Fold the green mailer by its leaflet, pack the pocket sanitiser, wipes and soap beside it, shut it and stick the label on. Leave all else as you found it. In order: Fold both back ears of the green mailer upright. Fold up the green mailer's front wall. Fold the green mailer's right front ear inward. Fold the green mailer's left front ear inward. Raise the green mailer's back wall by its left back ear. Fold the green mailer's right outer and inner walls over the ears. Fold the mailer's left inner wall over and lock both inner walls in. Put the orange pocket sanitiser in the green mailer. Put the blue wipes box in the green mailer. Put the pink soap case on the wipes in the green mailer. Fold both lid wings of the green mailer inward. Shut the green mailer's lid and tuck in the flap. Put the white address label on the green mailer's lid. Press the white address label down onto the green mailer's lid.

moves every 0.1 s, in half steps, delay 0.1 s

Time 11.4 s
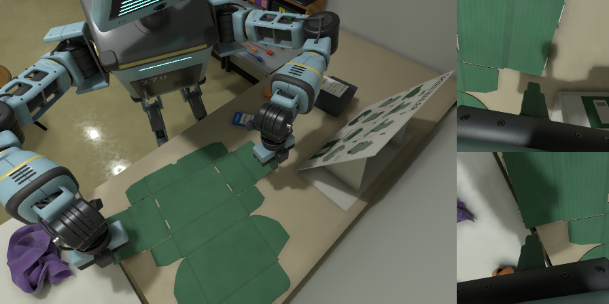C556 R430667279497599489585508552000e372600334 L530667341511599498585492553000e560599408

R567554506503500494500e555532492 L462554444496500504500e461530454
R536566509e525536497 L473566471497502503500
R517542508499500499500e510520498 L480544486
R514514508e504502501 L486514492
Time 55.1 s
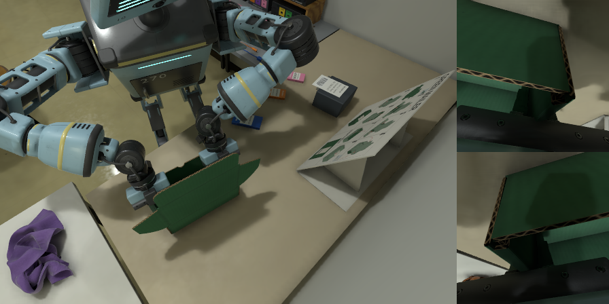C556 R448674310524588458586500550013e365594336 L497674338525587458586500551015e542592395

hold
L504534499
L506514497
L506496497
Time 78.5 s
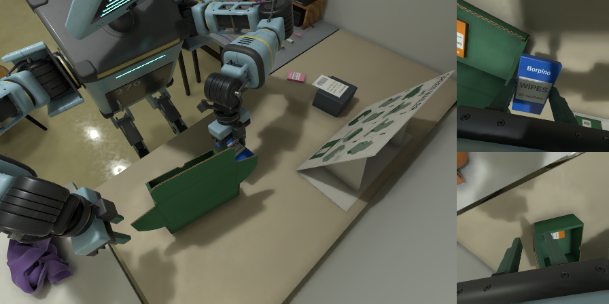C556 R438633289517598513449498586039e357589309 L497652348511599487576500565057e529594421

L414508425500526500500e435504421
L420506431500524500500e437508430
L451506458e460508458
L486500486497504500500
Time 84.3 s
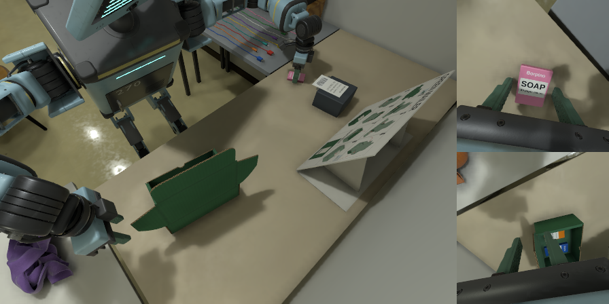C556 R438633289517598513449498586039e357590309 L569678467500600500536500593070e523616527

L500500500
hold
L500500500500500500497
hold
L500500500500500500497
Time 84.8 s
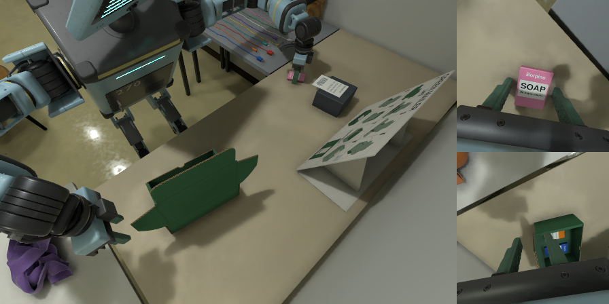C556 R438633289517598513449498586039e357590309 L569678467500600500536500593067e523616527

hold
L500500500500500500497
hold
L500500500500500500497
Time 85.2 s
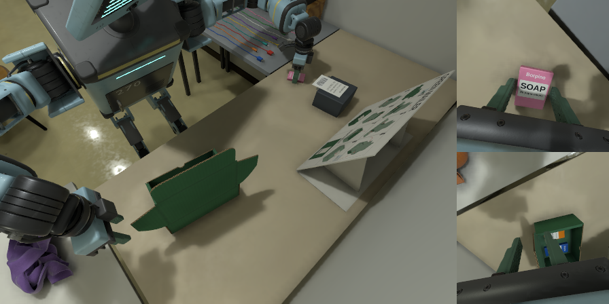C556 R438633289517598513449498586039e357590309 L569678467500600500536500593062e523616527

hold
L500500500500500500497
hold
L500500500500500500497
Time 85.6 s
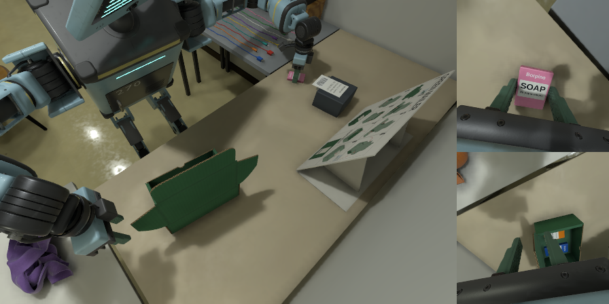C556 R438633289517598513449498586039e357590309 L569678467500600500536500593056e523616527

hold
L500500500500500500497
hold
L500492497
L494456489500502500500
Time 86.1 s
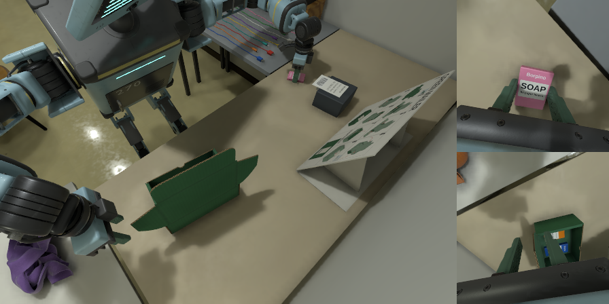C556 R438633289517598513449498586039e357590309 L569677467500600500536500593052e523616527

L487420476500506500500
L475406457500510500500
L464412437500512500500
L453436416500514500500
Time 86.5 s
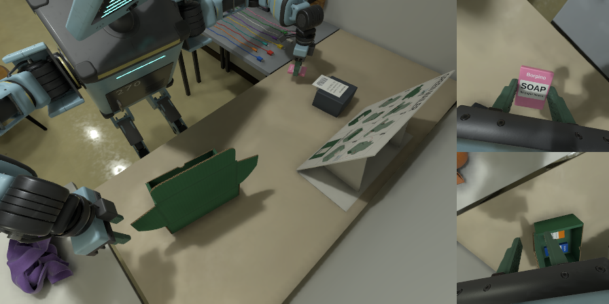C556 R438633289517598513449498586039e357590309 L565661460500600500541500591052e526614523

L445462402500514503500
L440484395500514503500
Re499500501 L437494392500514500500e544472429
L437498392500514500500e541466420
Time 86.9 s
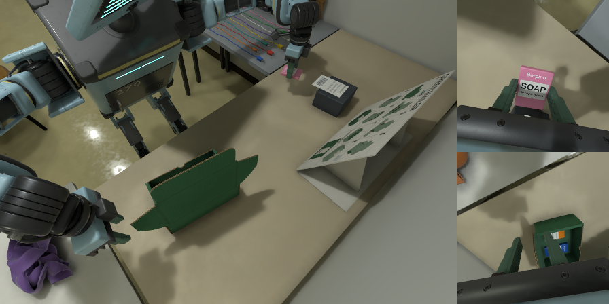C556 R438633289517598513449498586039e357590309 L552654435500600501552499585052e536609509

L439496394499514501500
L437500395499514501500
L439498394499514501500
L437498392499514501500
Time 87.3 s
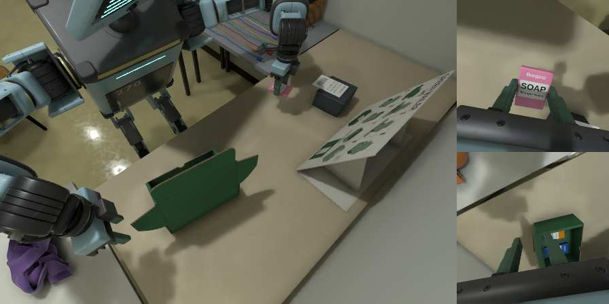C556 R438633289517598513449498586039e357590309 L540653415500600500560500580052e543602488

L437498392499514501500e514474385
L439498394499514501500e504470384
L439498394499514499500
L437498395499514499500
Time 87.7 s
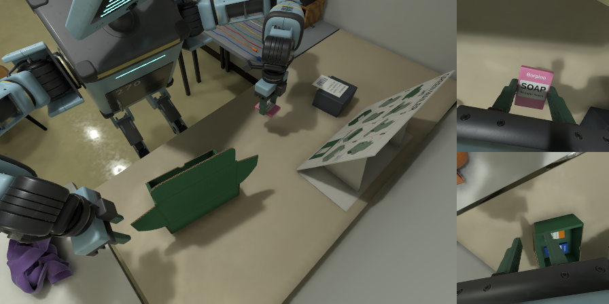C556 R438633289517598513449498586039e357590309 L525652388500600500569500573052e545597462

L437498395499514501500
L439496394499514501500e468488386
L437498395500514500500
L430500399499514499500
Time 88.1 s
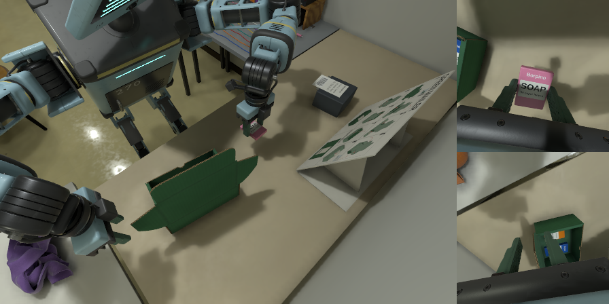C556 R438633289517598513449498586039e357590309 L513652368500600501575500566052e538595436

L423502407497514500500
L416504411497514500500e440502406
L411506417500514500500e429498406
L408508420500514500500e423504412
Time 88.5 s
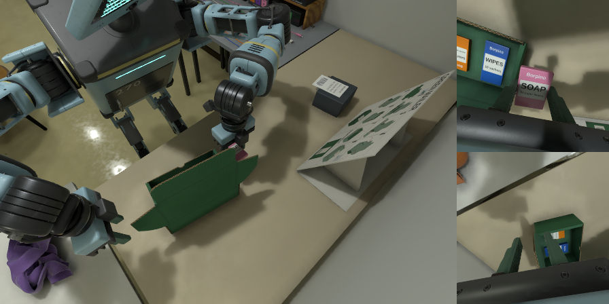C556 R438633289517598513449498586039e357590309 L493652345500600501583500556052e524596414

L414508425499512501500e427510426
L447504454497508500500
hold
hold
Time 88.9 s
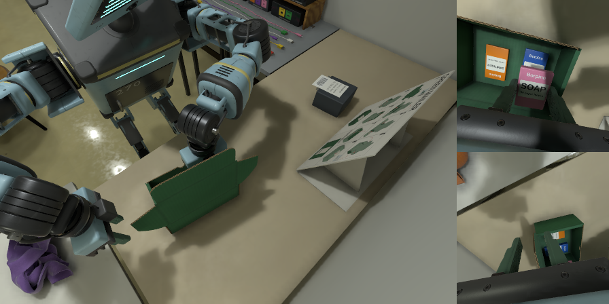C556 R438633289517598513449498586039e357590309 L481653335500600500586500551052e513597404

hold
L500500500
hold
L500518500
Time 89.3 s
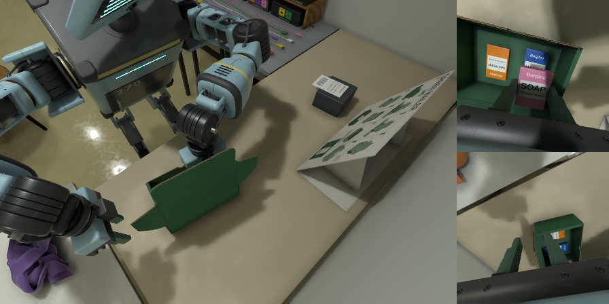C556 R438633289517598513449498586039e357590309 L481653335500600500586500551052e514597404

L501550499
L501574499
L500580497
L500566500e497530492
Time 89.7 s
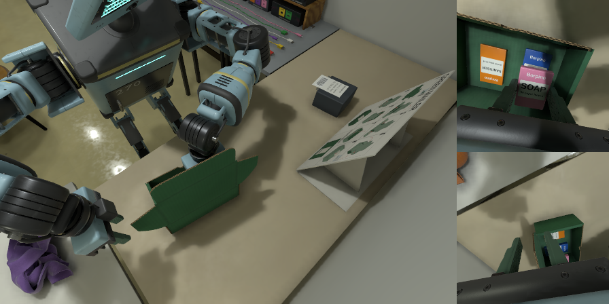C556 R438633289517598513449498586039e357590309 L482665334500600500586500551052e514605403

L500546500
L500524500
hold
L500504500500500500513
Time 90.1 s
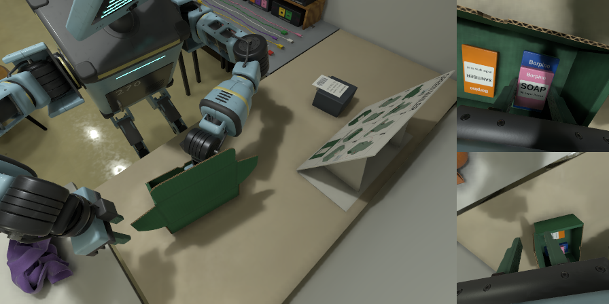C556 R438633289517598513449498586039e357590309 L482673334500600500586500551052e514607403

hold
hold
hold
hold
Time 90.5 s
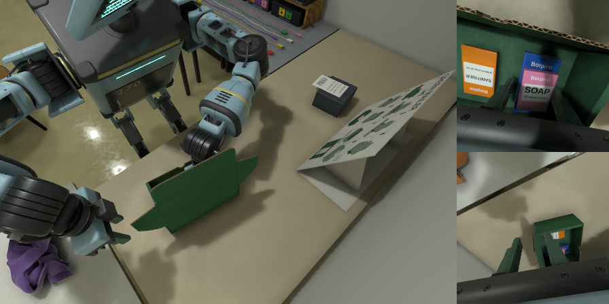C556 R438633289517598513449498586039e357590309 L481674334500600500586500551065e514607403

hold
L501456501
L504412501500502500500
L519394507496514501500e516446521
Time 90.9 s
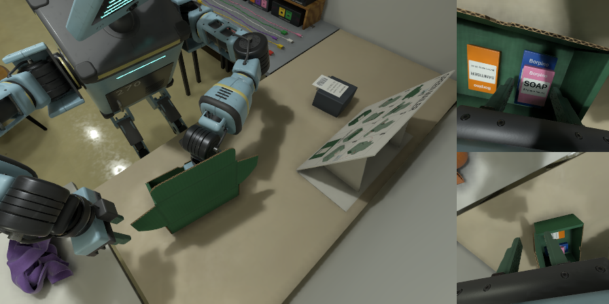C556 R438633289517598513449498586039e357590309 L482664334500600499586500551065e514603403

L534406514490528504500e535452539
L550430520485540505500
L557456524482550505497
L561470526480552506500
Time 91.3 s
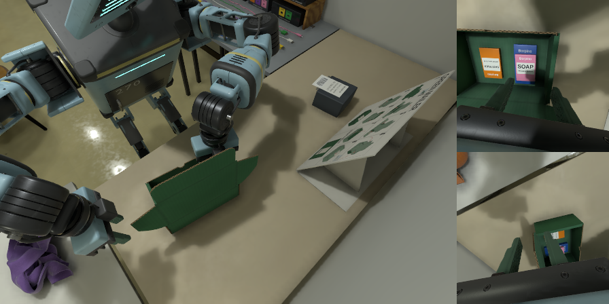C556 R438633289517598513449498586039e357590309 L492648339496599490597507524064e524596414

L561472526480552506500
L561474526482552505497
L560474524482552505500e539508563
L558474526480552506497
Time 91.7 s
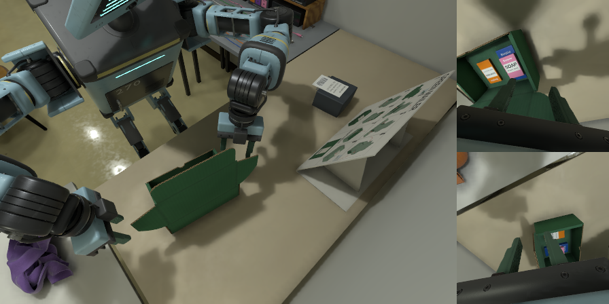C556 R438633289517598513449498586039e357590309 L506642345483596478597512478056e535599428

L558474526480552506500
L557476522482552505497
L554478513480552503500
L545482496479552505497
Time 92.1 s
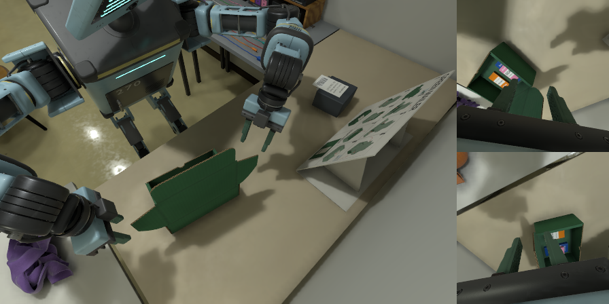C556 R438633289517598513449498586039e357590309 L517637349472592474583510445053e540603438

L536488477480552506500
L527494454482552505497
L522498443483548503500e465500433
L509502462489530500497
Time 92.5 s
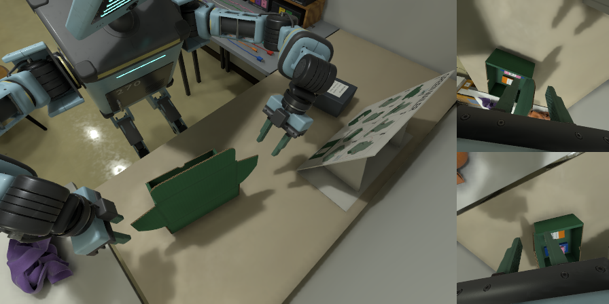C556 R438633289517598513449498586039e357590309 L524635340457587476553503415044e535606428

L503500486
L501498499499500499497
L500500500500500500500
hold
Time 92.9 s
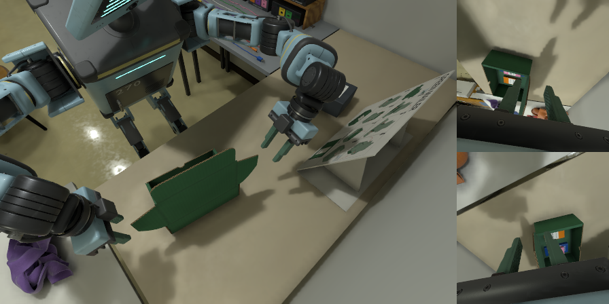C556 R438633289517598513449498586039e357590309 L524635339456587476552502414041e534606426

hold
R513510510500502500488 L480506498500494500487
R526518519500506500500 L462514494500490500500
R532522522 L456520485
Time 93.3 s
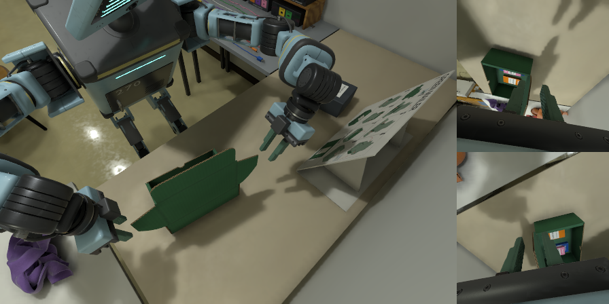C556 R441635291517598512450498587027e359590309 L520637338457587474555502416028e535607427

R530520518500502500472 L461520479500498500472
R519514510 L476512485
hold
hold
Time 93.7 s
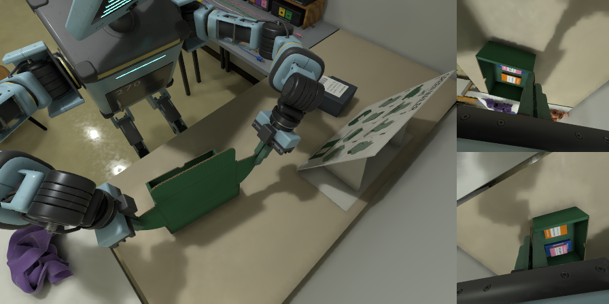C556 R445638293517598512451498587002e362591308 L515639335458587474555502417002e534608424

R501500501500502500500 L500500500500498500500
R501500501500512500500 L499500501500488500500
R501500501499526501500e493486504 L497500500500474500500
R506500500497538500500 L497500497500462500500
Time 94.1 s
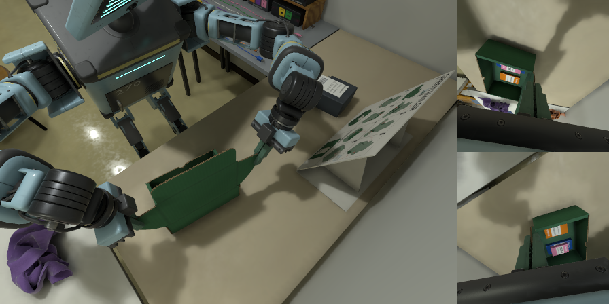C556 R445638293518598510460498592002e361590309 L515639336461587470563502423002e535608427

R508500497496548499500 L497500492499452499500e515488528
R514500491496556499500 L497500483496446499500e512484525
R520502488494560497500 L497502477494442497500e506482514
R528502485493562496500 L497502469493440499500
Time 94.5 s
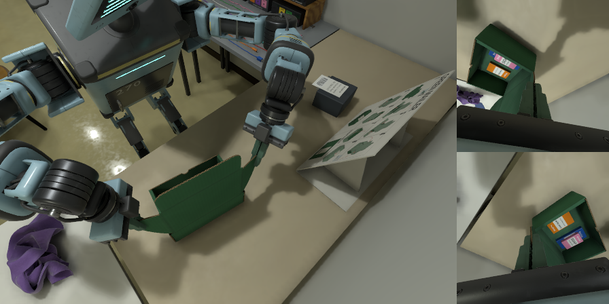C556 R449638291522598497505502600002e361588309 L514640332480586453591498458002e538605432

R529504484493560493500 L498504465491440497500
R532506484490560490500 L495506462489440497500
R534508485488560489500e523484505 L492510462486442497500
R535510489488560486500e524482507 L489512465483442497500
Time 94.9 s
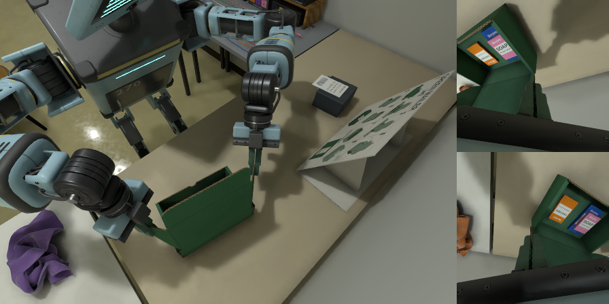C556 R455639288524595480549506587002e365585310 L513641324507581441600493502002e535602429

R534512494488560483500e524484507 L487514468480442500500
R530514501488558480500 L483516472479442502500
R524514507490556479500 L480516478477446503500
R520516511488552478500e520512497 L479518485476448505500
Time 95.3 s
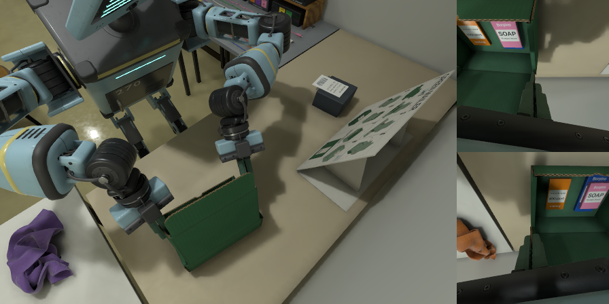C556 R461641289525590464579503562002e371582311 L510643319531571437592496540002e530603420

R517518514487548476500e517520494 L479520490475454503500
R506526517478532474500e504514496 L483528500469470495500
R495534517468514475500e493510496 L487536510463486487500
R488538516463502478500 L492540514463498481500
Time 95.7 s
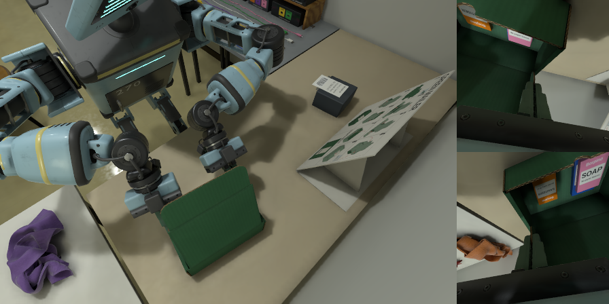C556 R463646292531576443591494542002e372586310 L506648318549552430580505560002e527610415

R489538512463498481500 L496538513464502479500e507548510
R490534507467496485500 L500534511470504479500e504540507
R493526504473496491520 L502526507477506483500e503530506
R496516501484498496500 L501516504489504492500
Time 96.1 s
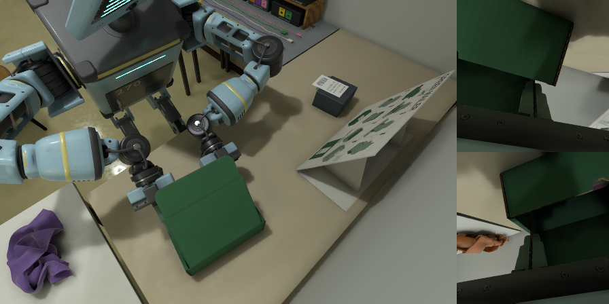C556 R460653295542554427588495547006e372592309 L505655321553525419583505556002e528618416

hold
hold
R497496503503496503500
R483476523512480511500e448490500
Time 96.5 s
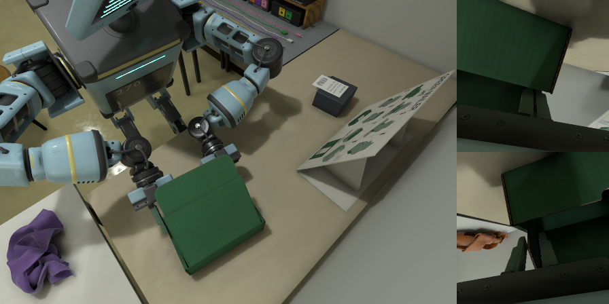C556 R460653296543555429587496550022e372592308 L505656321552524418583505555002e528619416

R467456540517462519500e405482503 L501502501501502499500
R448450525513454527500e381492508 L506502506504508493500
R435454498508452532500e380494518 L510502507508514489500
R436458477501454534500 L507500504506510491500
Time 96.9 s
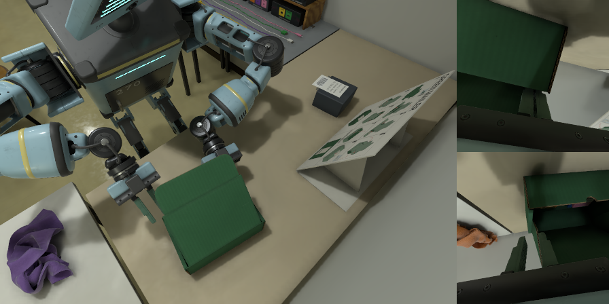C556 R449644299550569447569506573022e348590310 L506656321549524416587499550002e530617419

R444456466495456534500
R472442462492456537500e469490512
R506424467492454537500e516490498
R528414474492454537500e551484491
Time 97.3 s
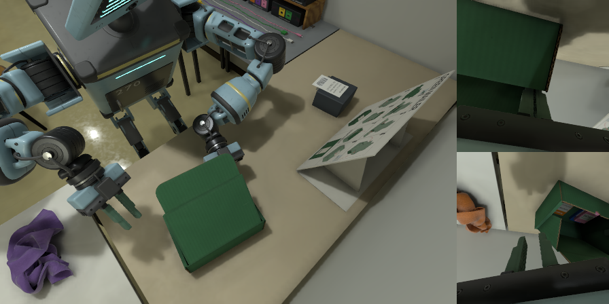C556 R443631292546579460537524590022e341588313 L506656322548524416587498549002e530617419

R538412478492454537500e571484487
R547430492494454538500e590494484
R558456509492454537532e603486491
R571486530492454537500e609476502
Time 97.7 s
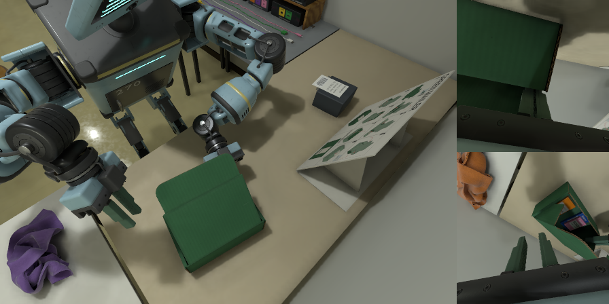C556 R455615291532590471491533594022e359585311 L506656322548524416587498549002e530616419

R577506544491456536500e608474512
R552512533493472521500
R517504511497490509500
hold
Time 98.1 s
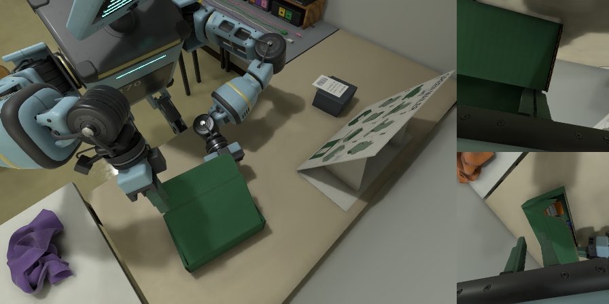C556 R464617297524593473470534589039e375581312 L506656322548524416587498549002e530617419

R499500499
hold
hold
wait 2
R537510522497482514500
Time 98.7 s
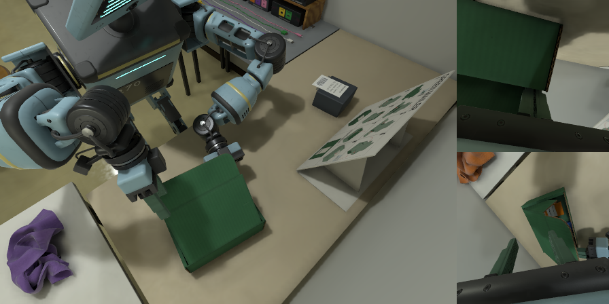C556 R464617297524593473470534589054e375581312 L506656322548524416587498549002e530617419

R566522547493466527500
R543540553495474523500
R499554541
R482562524497498497500e479516488
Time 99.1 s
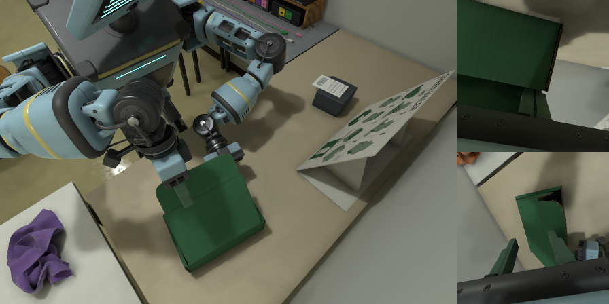C556 R472624306515595473451531582053e386582314 L507656322548524416587498549002e530617419

R490566510496500496500 L500500500
R501566493
R511560477501500501500
R512550470506500503500
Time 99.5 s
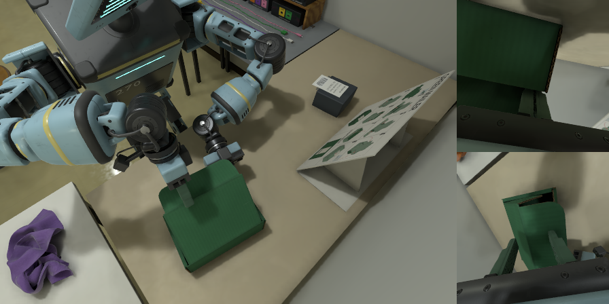C556 R471635307517594472452533581054e385587312 L506656322548524416587498549002e530617419

R514540471509500506500 L500500500
R511530477503500503500
R510520481493500496495
R507512481483500489500
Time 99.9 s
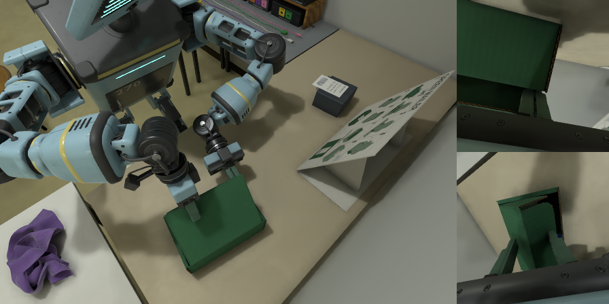C556 R474643302515595474451530582049e388591312 L507656322549524416587498550002e530617419

R507506484477500486487e483492497
R504502490483500489500
hold
hold
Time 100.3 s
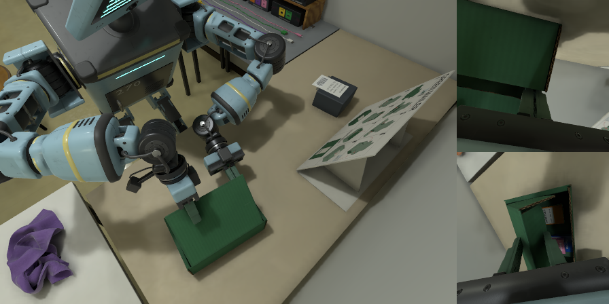C556 R475643300522591464453542578037e386590312 L507656322549524416587497550002e530617419

R500502497500502500497 L497500500500502500516
R500502497500502500496
R501502499500500500500
hold
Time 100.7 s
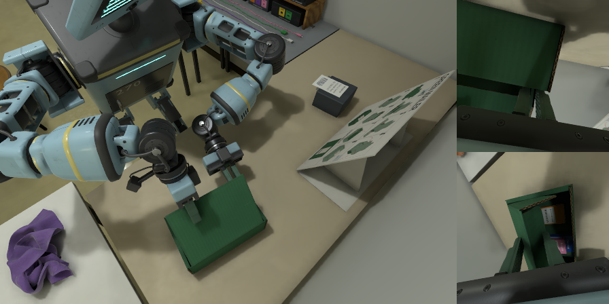C556 R475643300522591464454542578034e386590312 L506656322549524416587498549018e530617419

L502500507500506500500
L492490540501524499500
R499504499500500500503 L489480575503538497500e557470594
R499506501496500499500 L524482590504532487500e556466612
